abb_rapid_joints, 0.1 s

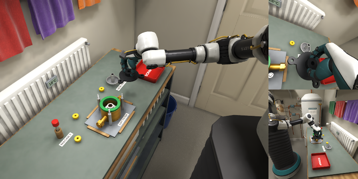R joints -10 55 108 20 -76 70, 397 -526 172, 0 1 -100, 63 -78 0, 28, tips 15 26 124, 24 69 125, 7 69 125, -10 42 56, -22 42 51. Torso joints 447. Base. Camera 336 234 756, 3 -74 -67, -100 -6 2
MoveAbsJ [-9.6,55.2,107.9,19.8,-76.3,69.7], vmax, fine, tool0;
g_MoveTo 28.4;
Set_thumb [15.0,26.0,123.9];
Set_index [24.4,69.4,125.2];
Set_middle [6.5,69.2,124.6];
Set_ring [-10.3,42.3,56.2];
Set_little [-21.7,41.6,51.2];
Set_torso [447.2];
Set_base [0.0,0.0,0.0];

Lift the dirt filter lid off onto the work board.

MoveAbsJ [-10.0,52.4,100.1,15.0,-75.9,77.6], vmax, fine, tool0;
g_MoveTo 13.5;
Set_thumb [17.3,51.2,115.6];
Set_index [22.4,56.2,121.8];
Set_middle [6.2,57.1,120.4];
Set_ring [-10.5,42.5,56.1];
Set_little [-21.0,40.7,51.7];
Set_base [0.0,-0.1,0.0];
